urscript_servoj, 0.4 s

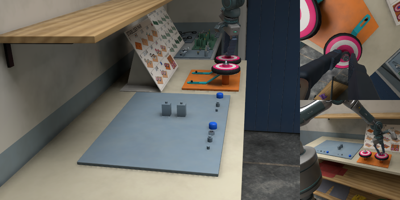R joints 71 59 77 -8 31 111, 249 -689 122, 1 -25 -97, 8 -96 25, 24. Torso joints 320. Base. Camera 818 1022 536, -10 -93 -34, -99 13 -5
servoj([1.2382, 1.0231, 1.3386, -0.1449, 0.5360, 1.9335])
rq_move(186)
set_torso([0.320])
set_base([0.000, 0.000, 0.0000])

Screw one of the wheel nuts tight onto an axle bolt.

servoj([1.3002, 1.0339, 1.3150, 0.2455, 0.5831, 0.7799])
